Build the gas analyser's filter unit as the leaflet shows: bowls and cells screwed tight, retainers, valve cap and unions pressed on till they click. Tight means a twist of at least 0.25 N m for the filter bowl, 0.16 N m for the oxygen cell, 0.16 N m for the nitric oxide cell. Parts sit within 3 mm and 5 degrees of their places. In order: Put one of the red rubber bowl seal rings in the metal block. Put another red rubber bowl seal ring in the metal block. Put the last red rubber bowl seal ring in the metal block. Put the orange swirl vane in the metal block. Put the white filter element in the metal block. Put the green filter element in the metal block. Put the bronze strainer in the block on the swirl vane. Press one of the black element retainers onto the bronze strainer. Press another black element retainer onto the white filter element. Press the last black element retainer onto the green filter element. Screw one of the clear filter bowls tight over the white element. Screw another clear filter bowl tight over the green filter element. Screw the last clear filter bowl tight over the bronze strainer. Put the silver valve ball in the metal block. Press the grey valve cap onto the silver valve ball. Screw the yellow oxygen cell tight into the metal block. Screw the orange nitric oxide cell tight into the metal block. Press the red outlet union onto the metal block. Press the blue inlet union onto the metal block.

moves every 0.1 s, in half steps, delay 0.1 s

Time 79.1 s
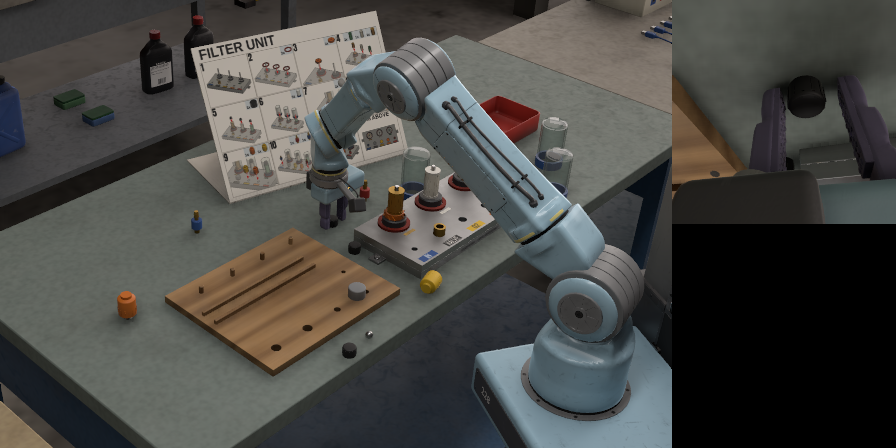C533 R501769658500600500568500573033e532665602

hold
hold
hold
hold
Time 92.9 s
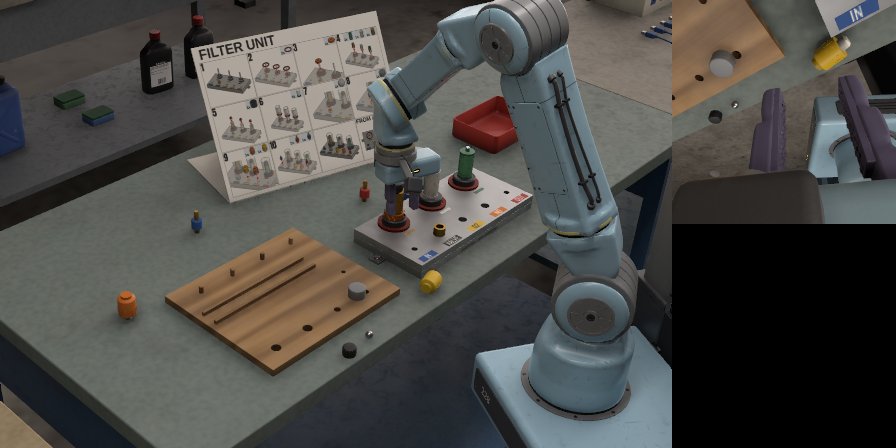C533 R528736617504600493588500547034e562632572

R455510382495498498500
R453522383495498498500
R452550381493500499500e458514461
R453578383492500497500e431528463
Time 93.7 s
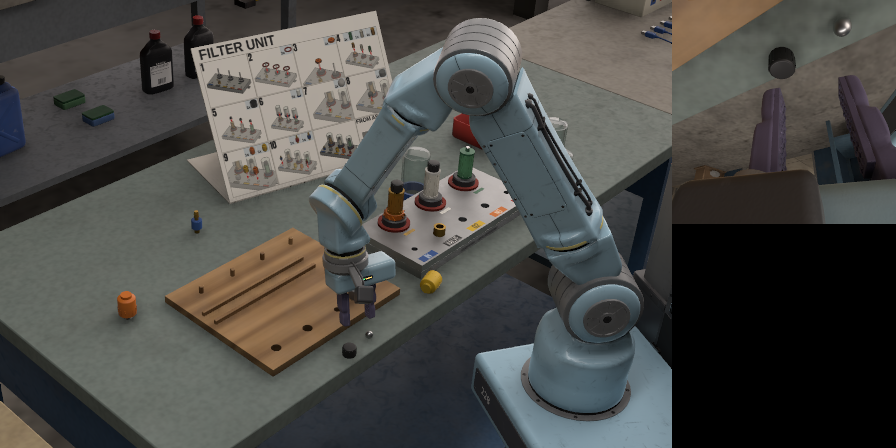C533 R510758568509599485587499549034e547638555

R495518487
hold
hold
hold
hold
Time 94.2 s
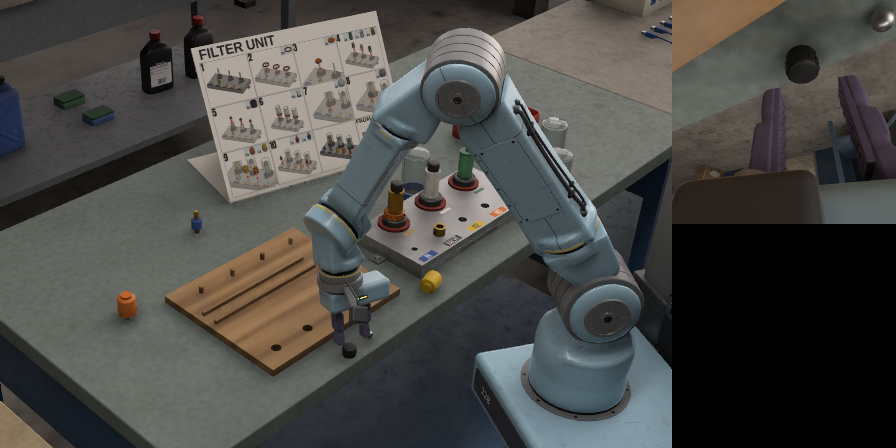C533 R509761565508599485587500549034e543641553

R500512500
R501526502
R501532504
R503528503
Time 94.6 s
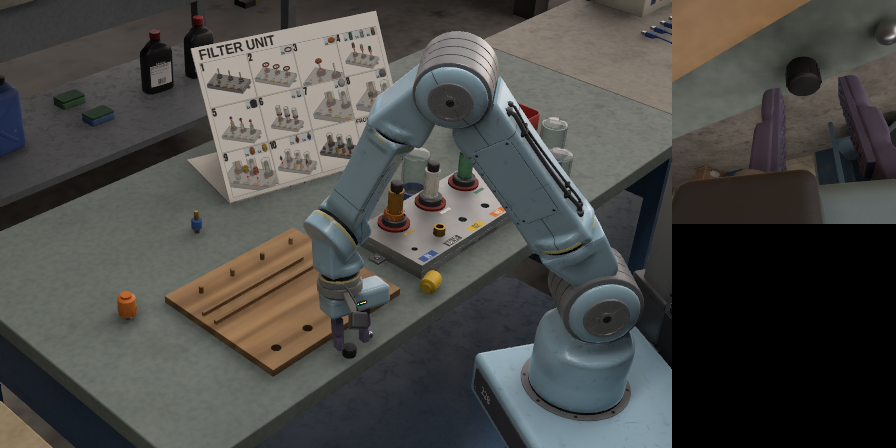C533 R509765566508599485587500549034e540642554

R503516501
hold
R500500500
R500500500500500500479
hold
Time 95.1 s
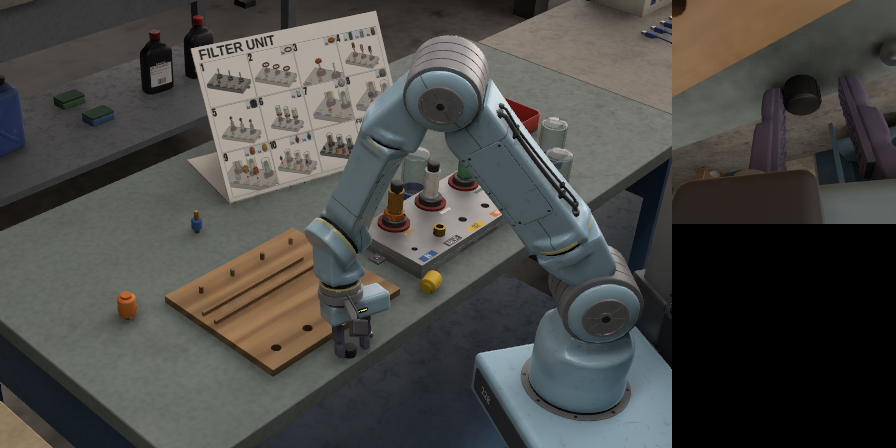C533 R510768566508599485587500549034e538644555

hold
hold
hold
hold
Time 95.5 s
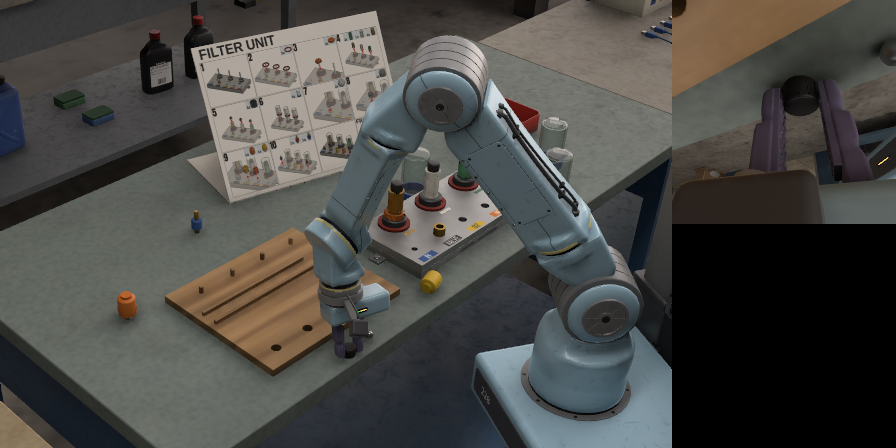C533 R510768566508599485587500549021e538644555

hold
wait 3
R501484502
R505462507
R516432528500498500500
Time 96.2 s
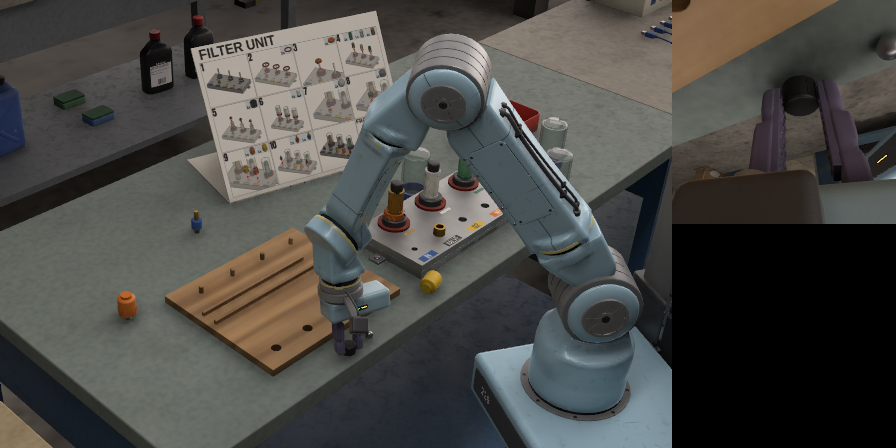C533 R510765566508599485587500549021e539643555

R527410556500496500500
R541398587500494500500
R553398606499492498500
R557416615499490498500
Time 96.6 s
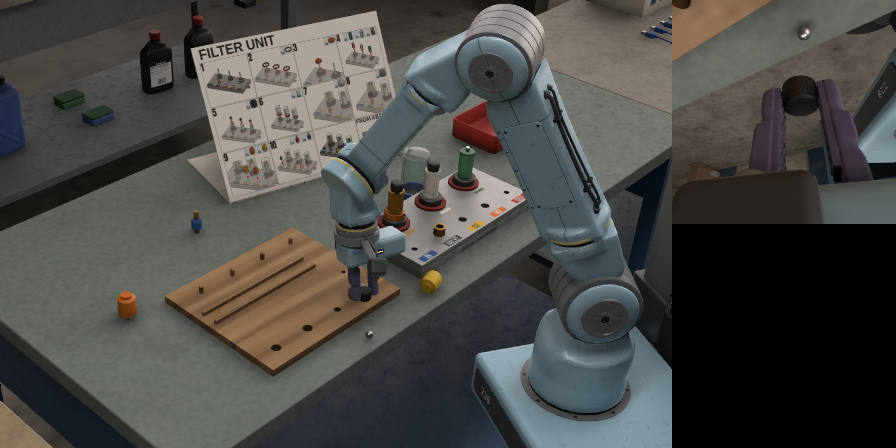C533 R516746580508599485586501552021e554634558

R558440617500490500500
R558470617502492499500
R558490619501492497500
R555502616499492498500
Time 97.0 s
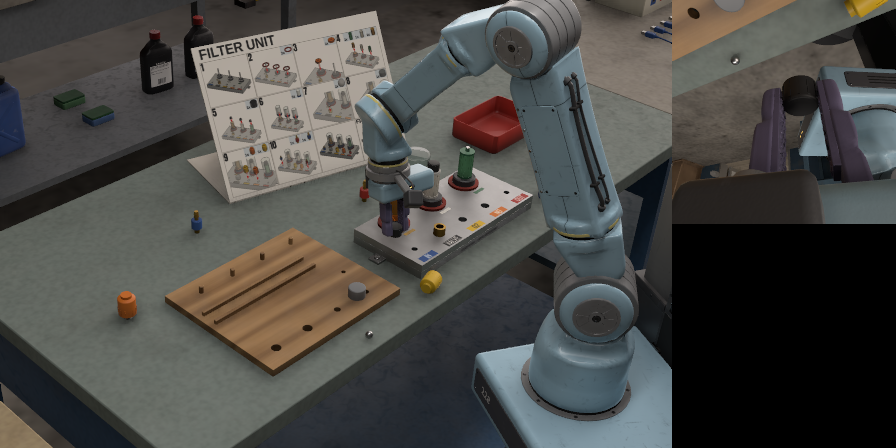C533 R528735606509599486582500557021e565630566

R556502618500492500500
R557500615502492499500
R556500613502492499500
R555500616502490499500
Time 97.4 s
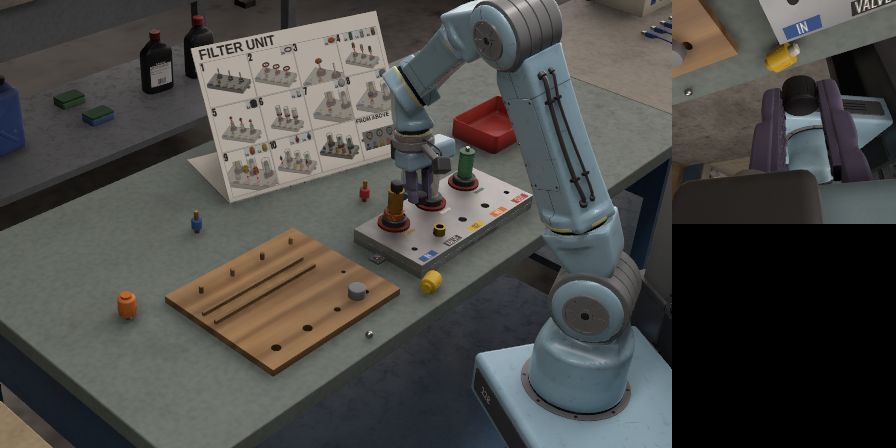C533 R540735632511598486578500563021e562633578

R556500618500490500500
R557500615500492500500
R556500613502492499500
R557500615502492499500
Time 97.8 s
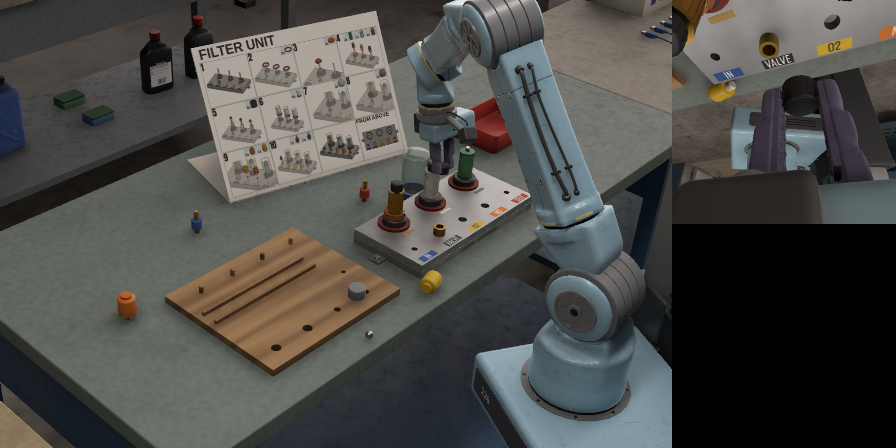C533 R552735657512598487573500568021e560640594

R554500614500492500500
R551502607500492500500
R544504592503494501500
R529514562503496501500
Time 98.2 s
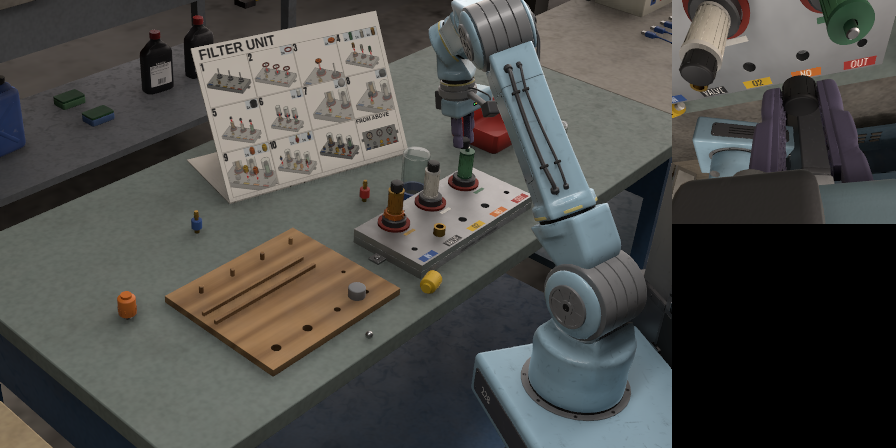C533 R563735682513598487569500572021e562649612

R515522531
R503516512
hold
hold
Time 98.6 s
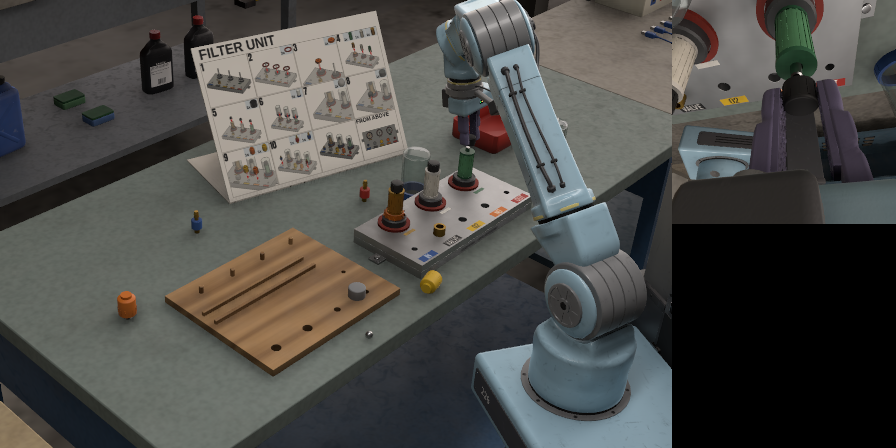C533 R566739688513598488568500573021e563654619

hold
hold
R498504501
R496508501
R496512501
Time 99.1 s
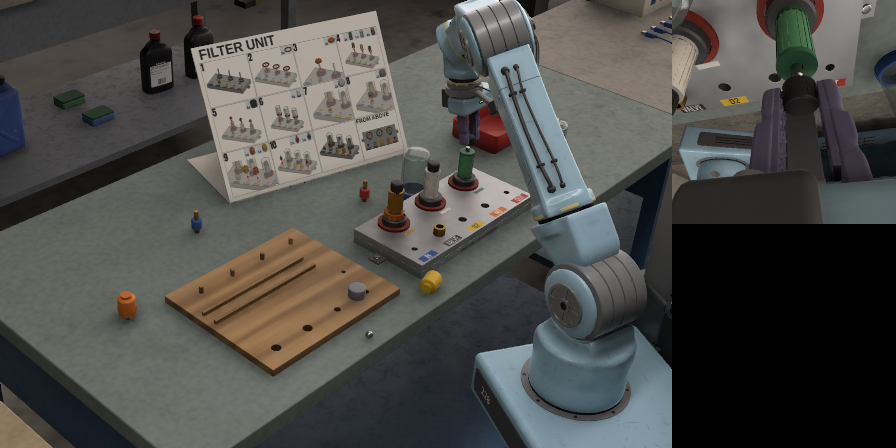C533 R566739688513599488568500573021e563655619

R498512501
R500512500
R502512499
R500516500501500502500
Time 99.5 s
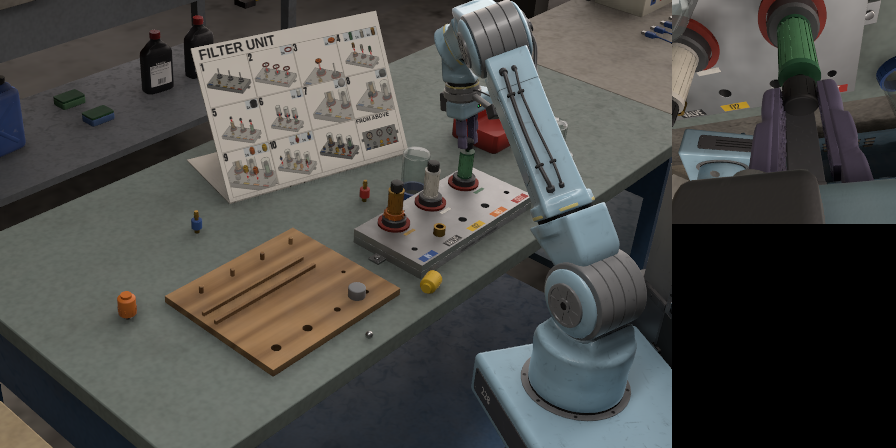C533 R565741688513599488568500573021e562655620

R500512500
R500508500
hold
R498504501
R498502501
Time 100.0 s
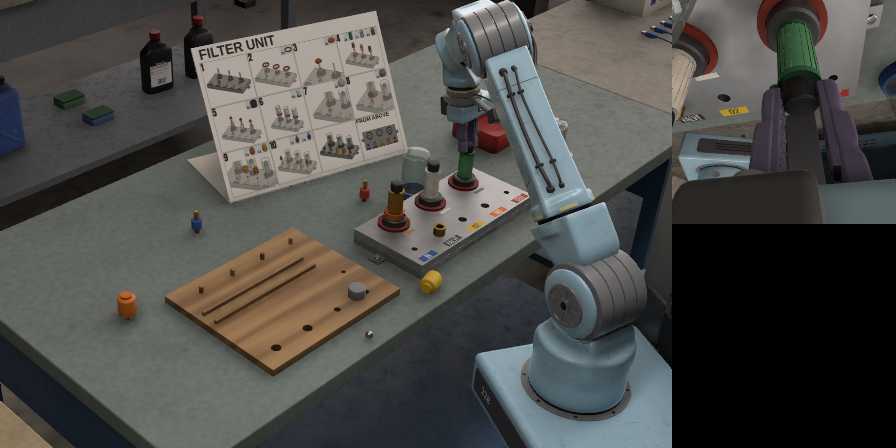C533 R565743688512599489568500573021e562656621

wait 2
R497502499500498500514
R497500499500498500509
R497500499
hold
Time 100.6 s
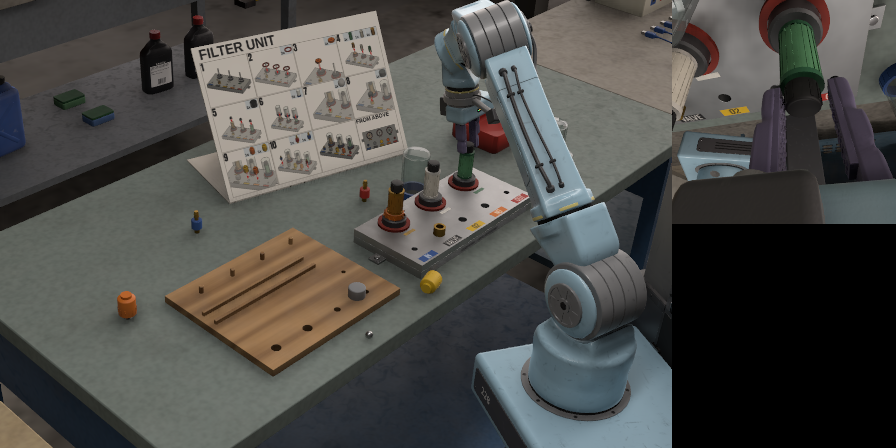C533 R565743688512599488568500574033e562656620

hold
hold
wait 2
R500484500
R500470500500500500536
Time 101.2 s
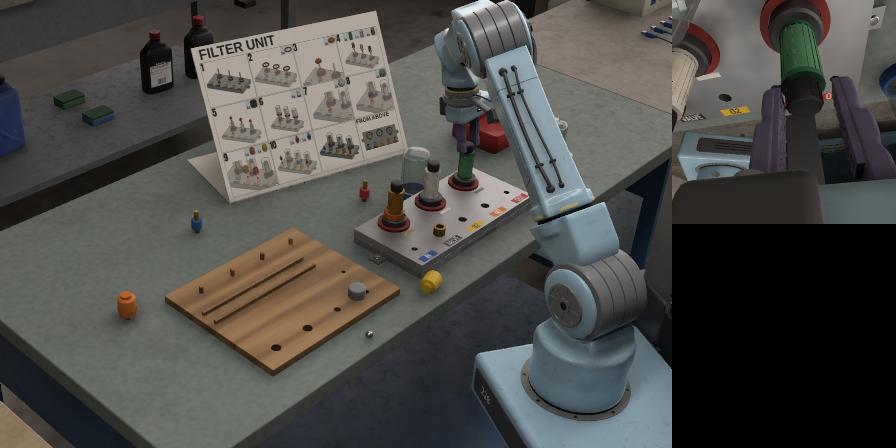C533 R565743688512599489568500574030e562656620

R497466497502494499500
R492472497503484501500
R477482492504464505500
R465494488506442509500
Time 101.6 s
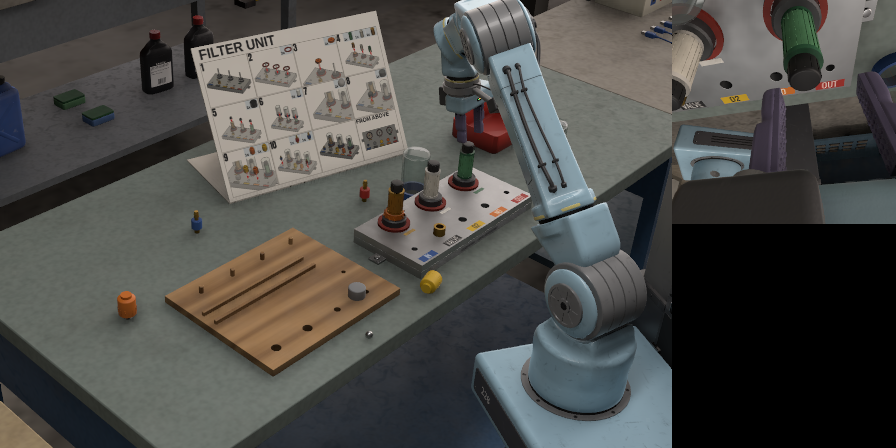C533 R564736688512599490564500577051e563653618

R455500484504426511500
R453502484503418514500
R456510487503424514500
R461520490503434512500
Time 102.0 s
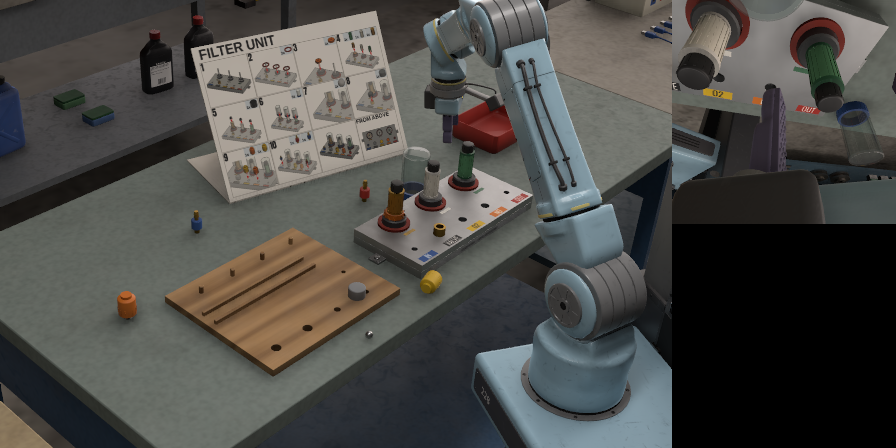C533 R555736684507600498517501599066e567648613

R473526491501456508500
R486526497500478504500
R495516498499492503500
R498506501
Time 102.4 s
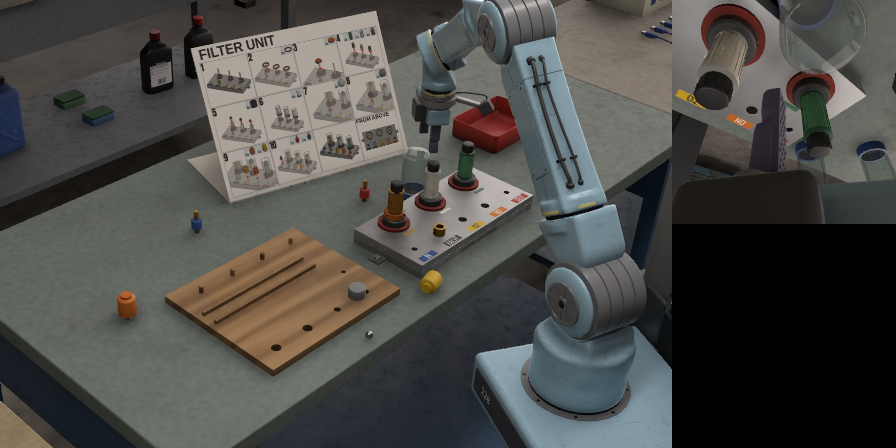C533 R549741683500600500481500598066e569648614

R500500500
hold
hold
R488500498
R479504496
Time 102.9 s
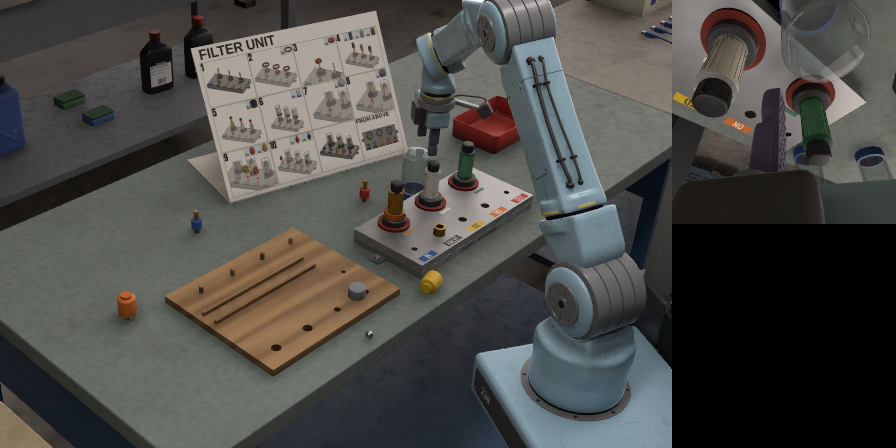C533 R549742683500600500481500598066e569648615

R476522494
R481542497
R489560500
R496566501
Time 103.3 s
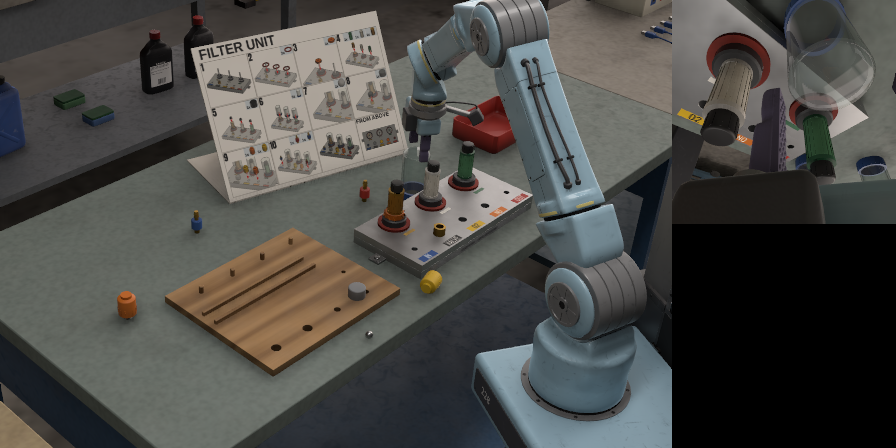C533 R545746682500600500481500598066e566650616

R501550504
R501530504
hold
R498504501
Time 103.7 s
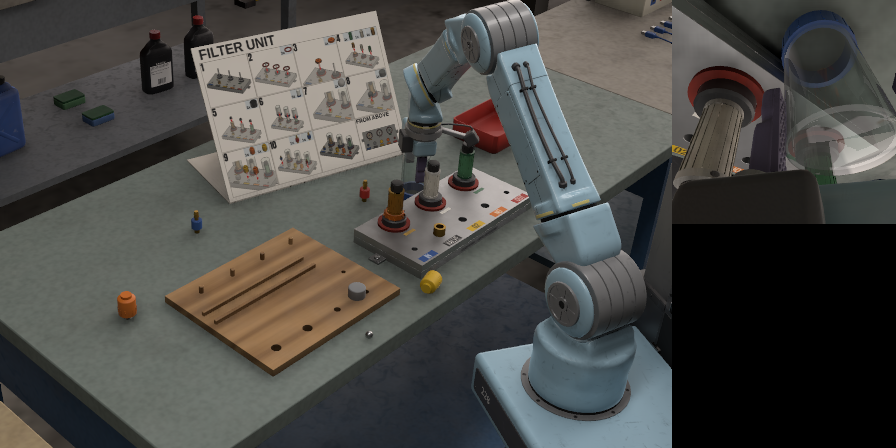C533 R544757682500600500481500598066e564655620

hold
R500500500500500500478
hold
hold
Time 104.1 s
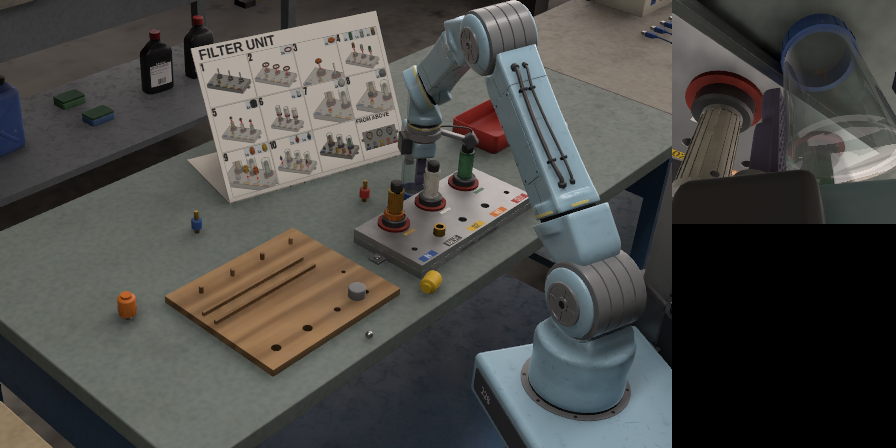C533 R544757682500600500481500598063e564655621

hold
hold
hold
hold
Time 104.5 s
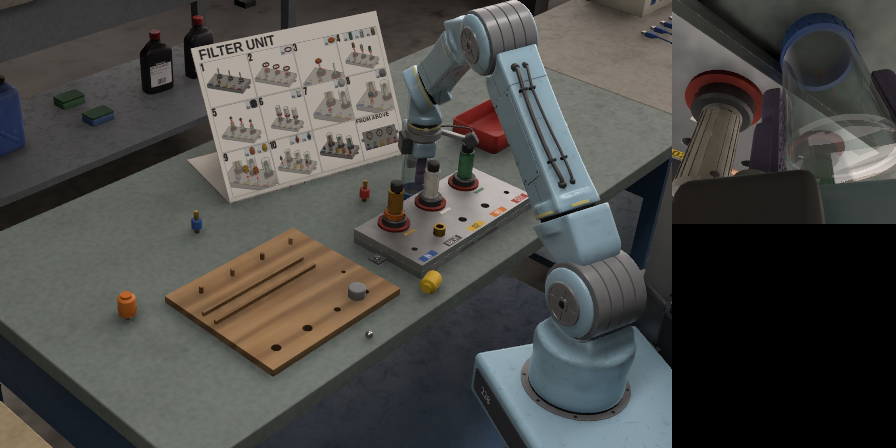C533 R544757682500600500481500598052e564655620

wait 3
R500484500
R500462500500498500500
R503430497500494500500
R504408494500486500500
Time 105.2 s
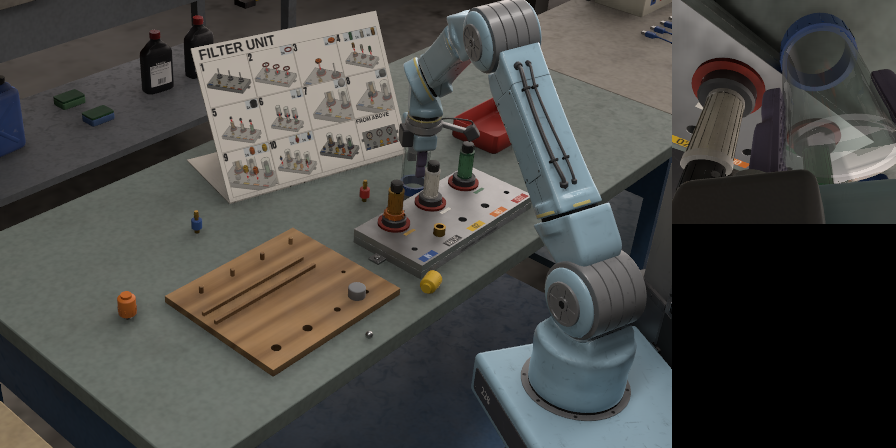C533 R544752682500600500480500598052e565653619

R514392488499462498500
R521396483499436498500
R525414481499418498500
R527436481499408498500
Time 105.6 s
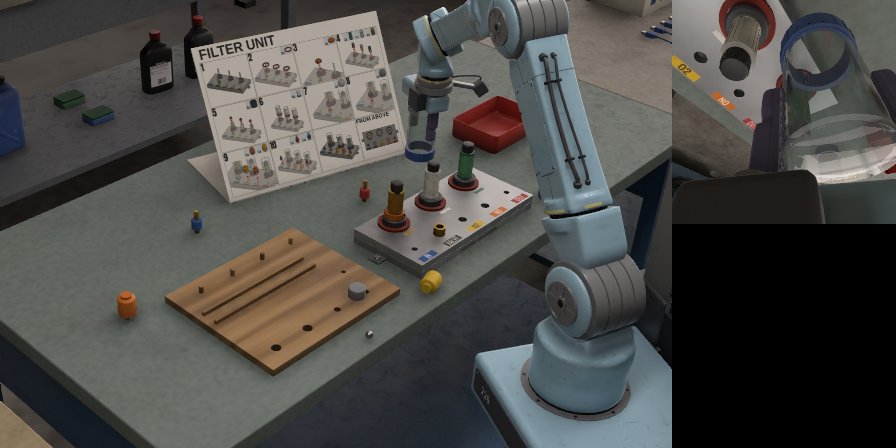C533 R548730680500600500447500585052e572644611

R525464481499402498500
R521488483500406500500
R514500488498430501500
R509500494498458501500
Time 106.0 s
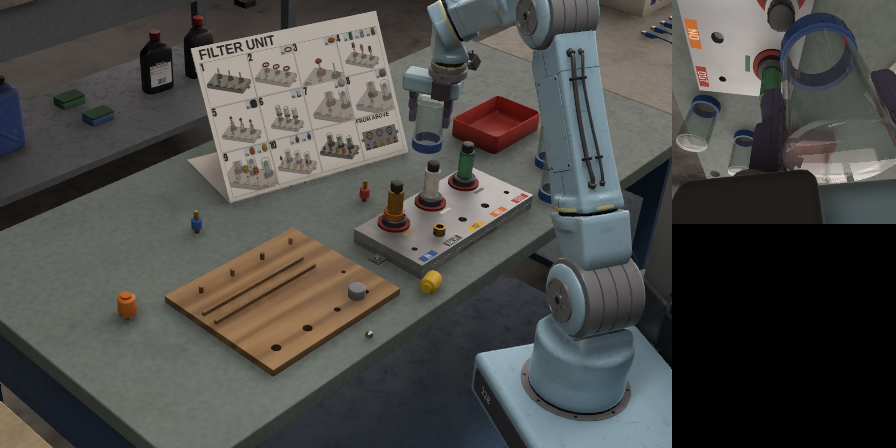C533 R553723676500600500405500532052e581639606

R505500496500468500500
R505500496500470500500
R505500496500472500500e517500504
R505502496499472498500e540502514
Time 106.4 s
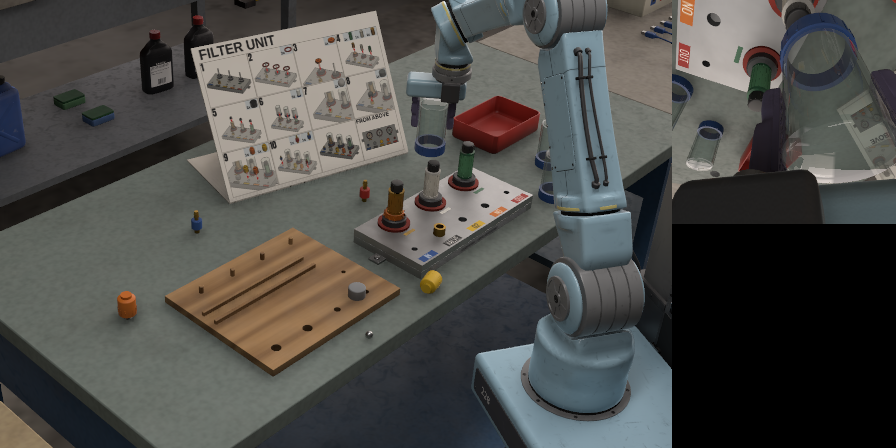C533 R554723675500600500400500507052e584638606

R505502496499472498500e560506521
R503500497500472500500e567510527
R503500497500470500500e569516528
R503500497500470500500e573522531
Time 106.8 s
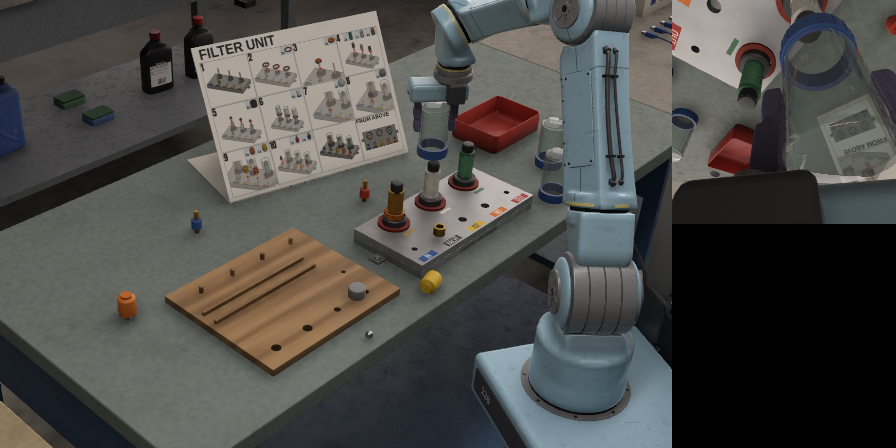C533 R555724674500600500401500485052e594639610

R503502497500470500500e572530536
R501512497500478500500e554526532
R499530498500486500500
R497560499498492501500
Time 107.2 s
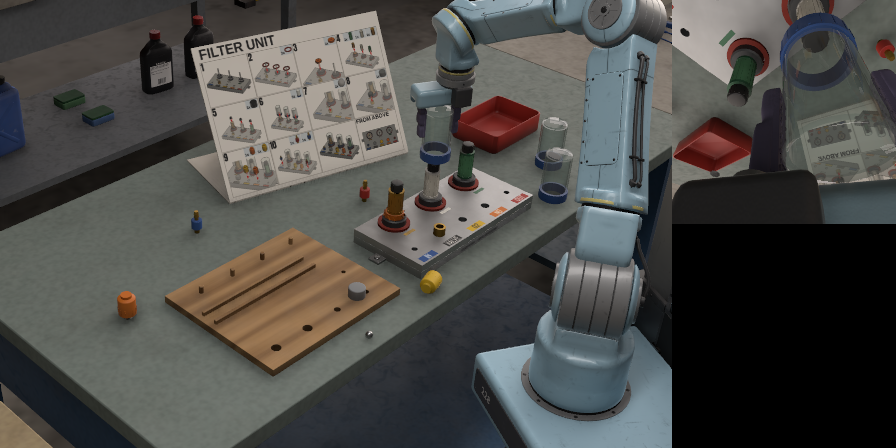C533 R556725673500600500406500467052e608644617

R498582501
R500572500501500502500
R499546498
R499520498
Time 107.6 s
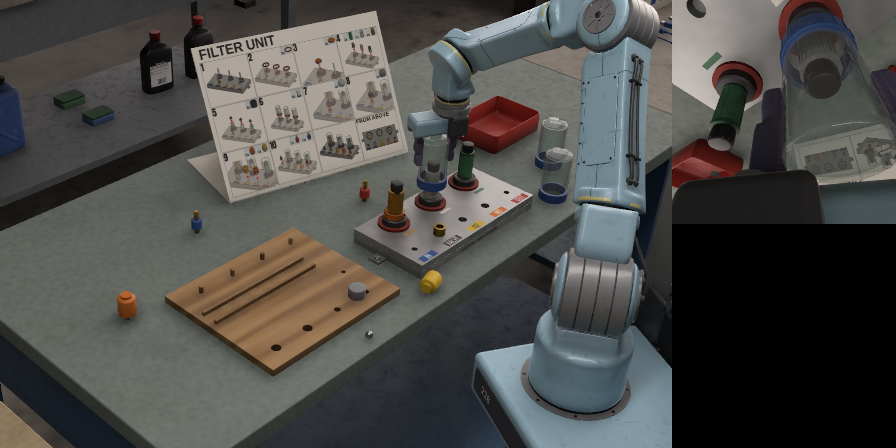C533 R555740673500600500406500465052e609650623

R500506500
R500502500
hold
hold
R500506500
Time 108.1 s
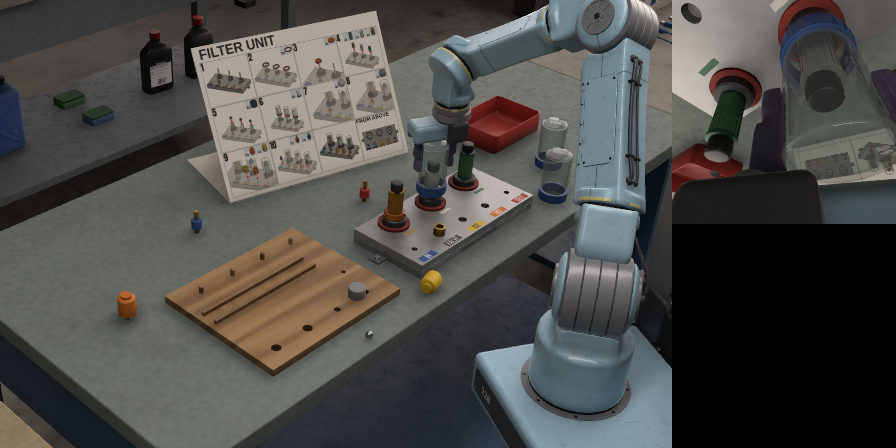C533 R555742673500600500406500465052e609651625

R501514497
R501516497
R500514500
R501514502
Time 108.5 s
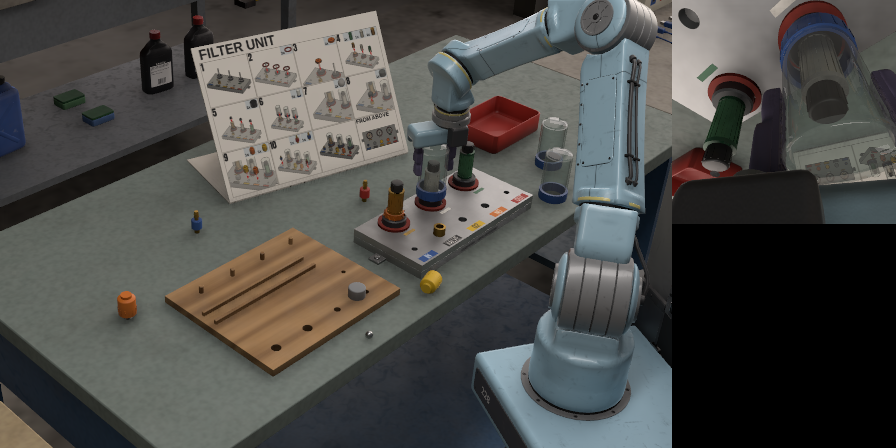C533 R556745673500600500406500465052e609651625

R500514500
R500508500
R499504498
hold
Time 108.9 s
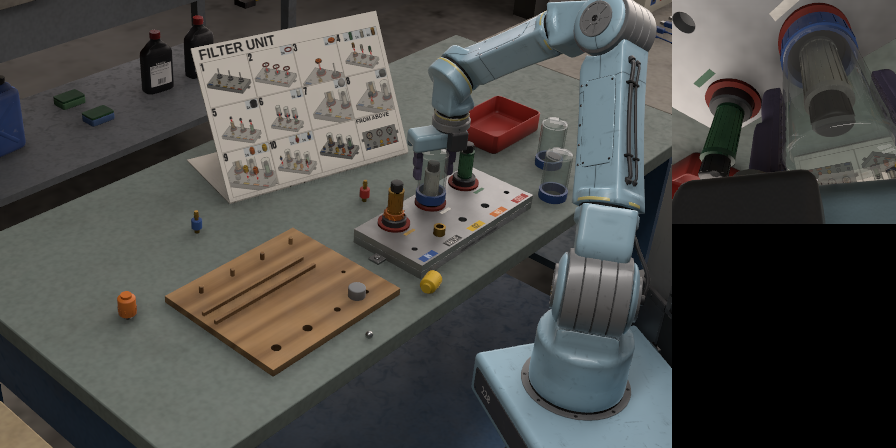C533 R556747673499600500406499465052e609653627

hold
R501504491500528500500
R502504484500560500500
R500504478500584500500e466474475
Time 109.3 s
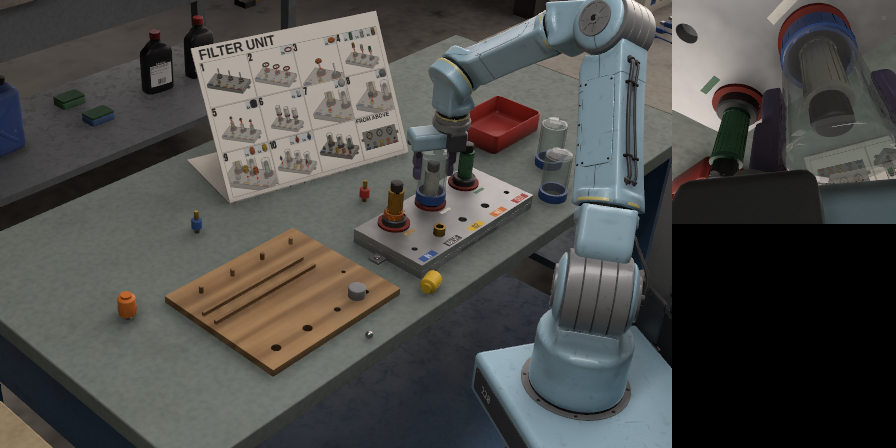C533 R556747672500600500402500479052e608652626

R497504475500600500500
R490504476501606502500
R487504477501604502500
R484504481501606502500
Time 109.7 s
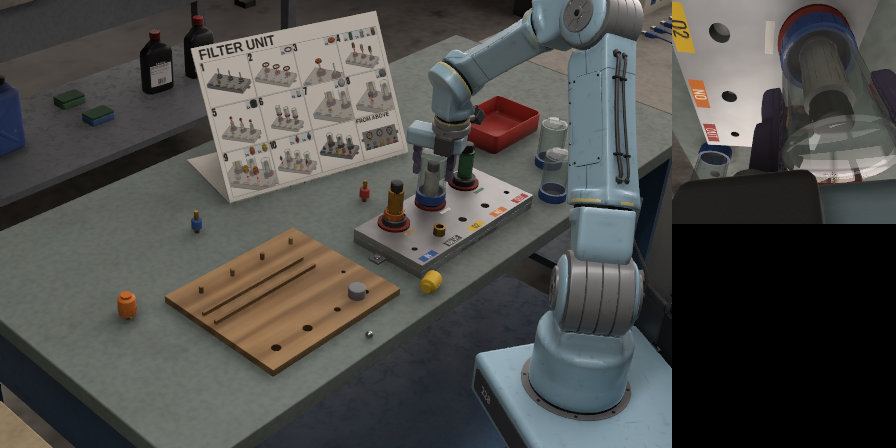C533 R555747668500600500413500550052e601646620

R481504484501606502500
R478504489501606502500
R475504493503610501500
R473504498503610501500e461498490
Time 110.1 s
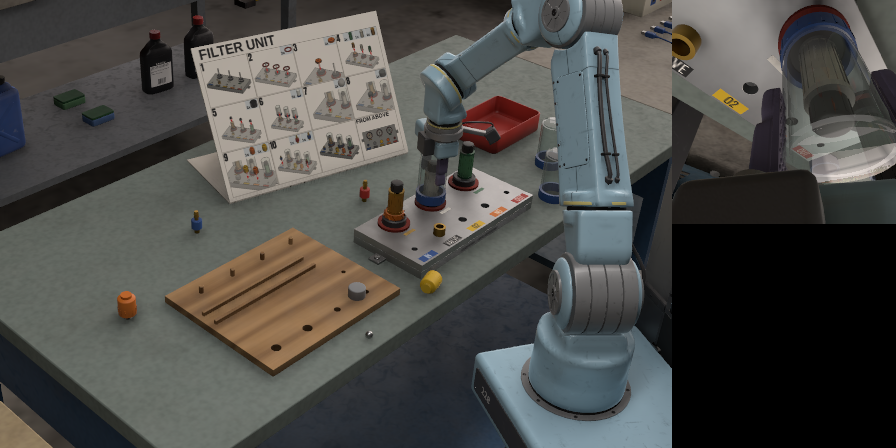C533 R551747665501600499475501597052e592643616

R475504503503610503500
R476502510503612503500
R479502513503612501500
R483502517503612501500
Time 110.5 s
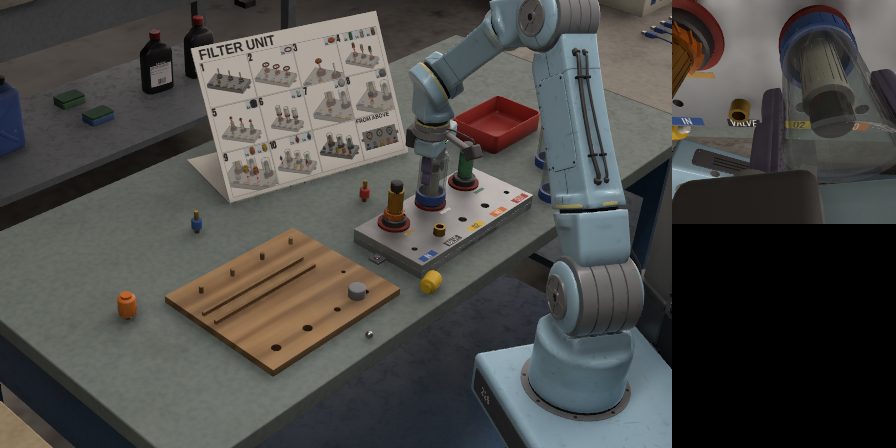C533 R546747665501600498555501584052e583643614

R487502520503612501500
R492502523503612501500
R497502525504612500500
R503502525504612500500e470508499
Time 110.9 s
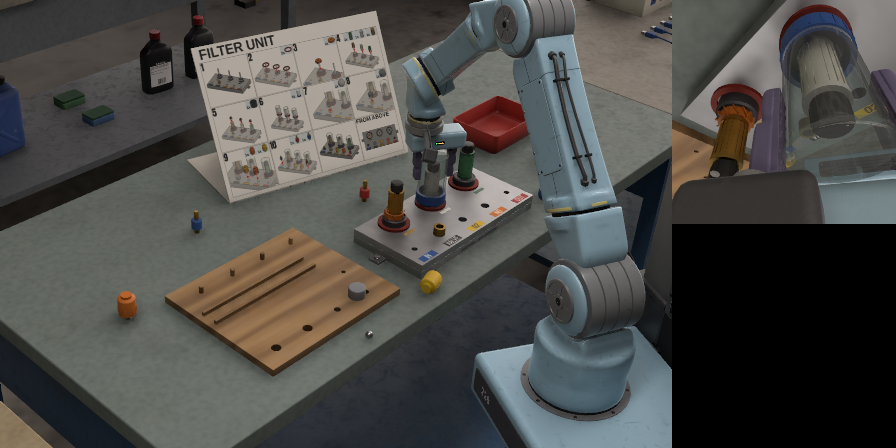C533 R543747670500600498599500517052e575645613

R507502523504614500500e474508500
R513502521504612499500
R516502519502612499500
R520502513502612499500
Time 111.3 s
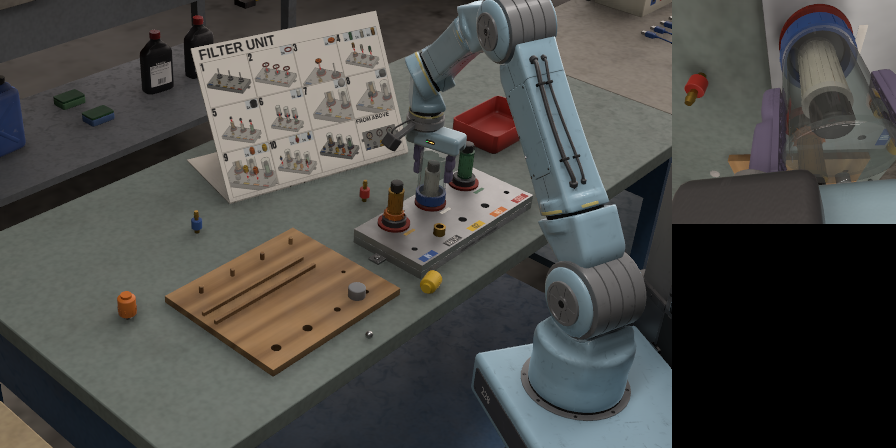C533 R544747675499600498578500438052e569647613

R523502510502612499500
R525502503502610499500
R528504500502612499500
R526504494501612497500
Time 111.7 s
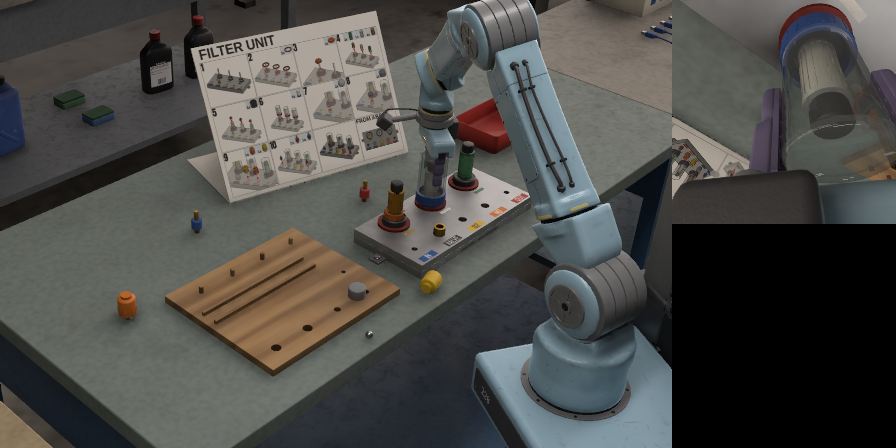C533 R549747677499600499507499400052e562649612

R525504488499610498500e473504485
R521504483499610498500e472502483
R520504479499612498500e466506479
R514504477499600498500
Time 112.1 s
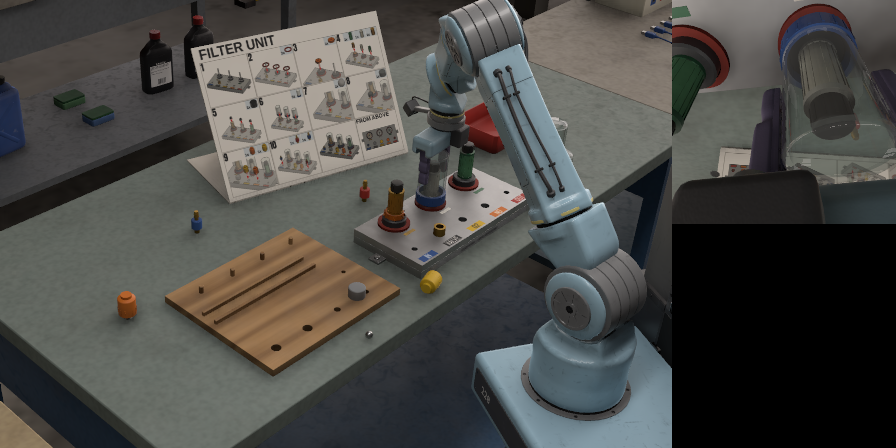C533 R554747676499600500431500427052e556649609

R509504479499584498500
R505504485498552501500
R503504490498522501500
hold
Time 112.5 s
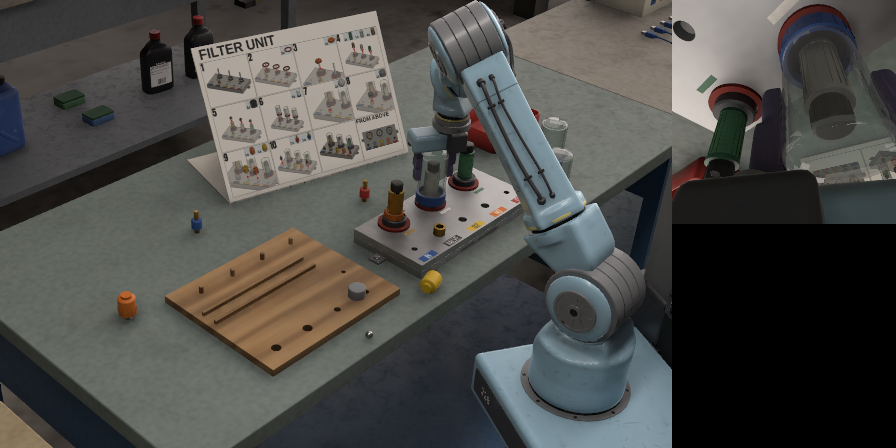C533 R556747673500600501404500471052e550651605

R500504496
R500504496498498501514
R500502496498498501510
R502500495
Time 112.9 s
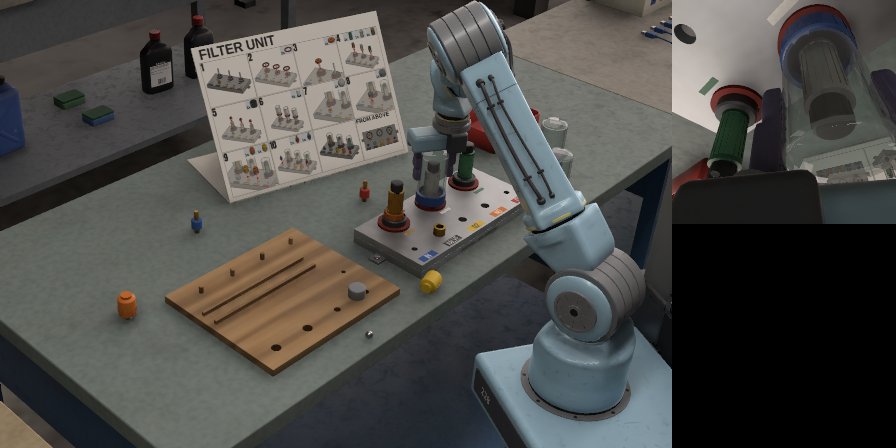C533 R556747673500600500404500472054e550651604

R503498501500498500500
R503496507500496500500
R500498511500476500500
R497500514500450500500
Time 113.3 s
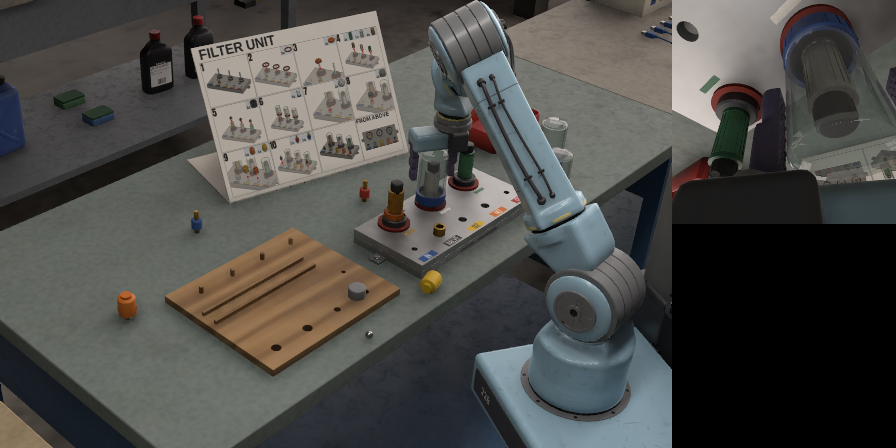C533 R556747673500600500405500468062e550651605

R490498517500424500500
R484498519499404498500
R481500516502394499500e536494520
R477500513500388500500e538492519
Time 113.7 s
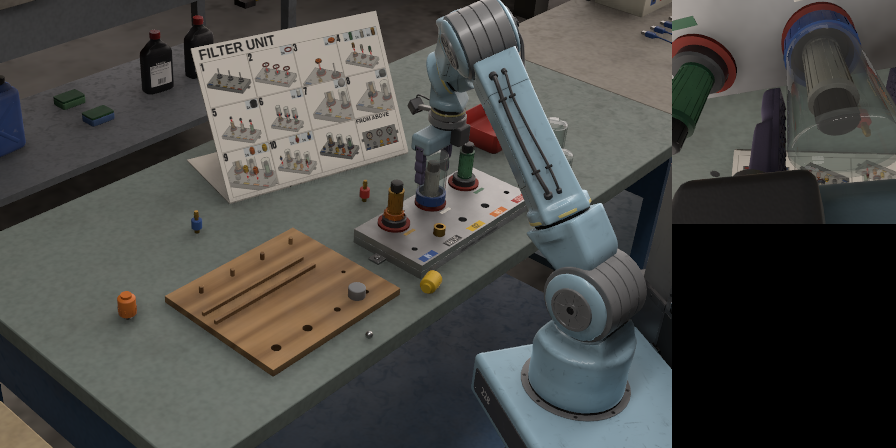C533 R554747677500600500441500419062e555650608

R475498508500390500500
R471500503500392500500
R473500498500390500500
R475500493500388500500
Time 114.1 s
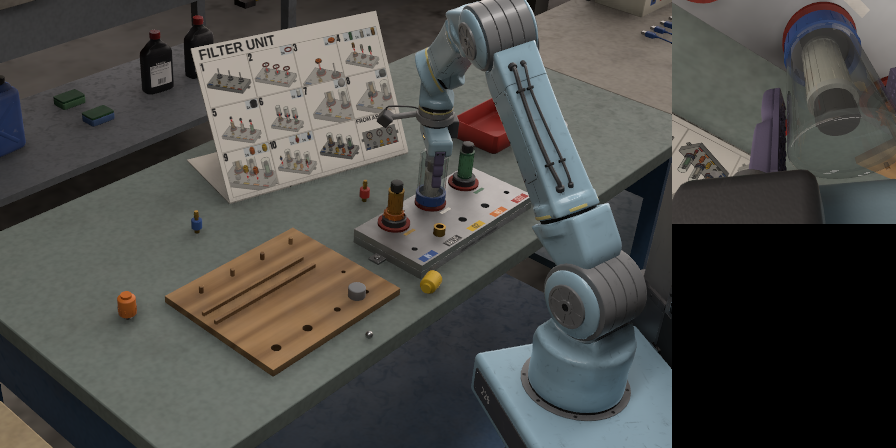C533 R548747678500600500520500402062e562649612

R477500486500390500500
R479500480501390497500e529490501
R485500478501392497500
R488500477500390500500
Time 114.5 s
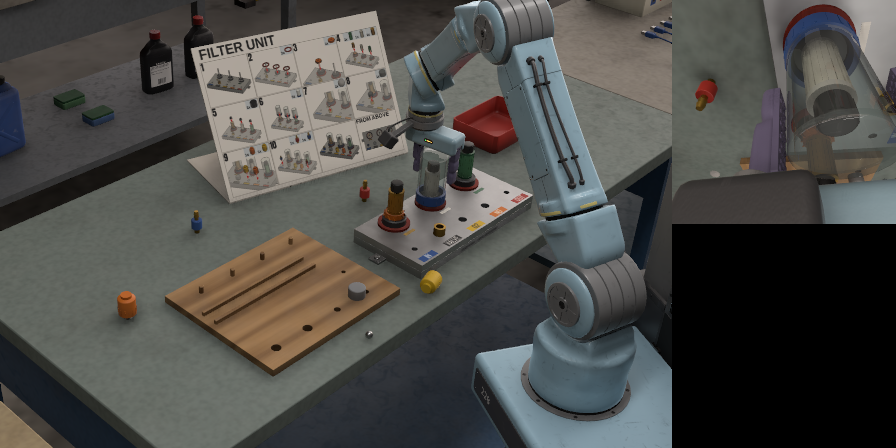C533 R543747675500600500586500449062e567647613

R494498474500390500500
R500500472499390498500
R504500473499390498500
R509500475500390500500
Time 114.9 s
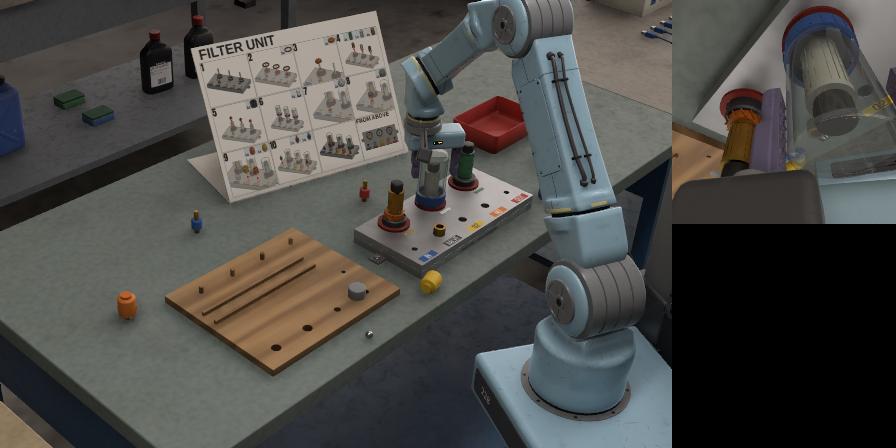C533 R543747669500600500596500530062e574645613

R517500478500390500500e545490504
R520500481499390498500e547492505
R523500487499390498500e543496506
R524500490500392500500e543498506
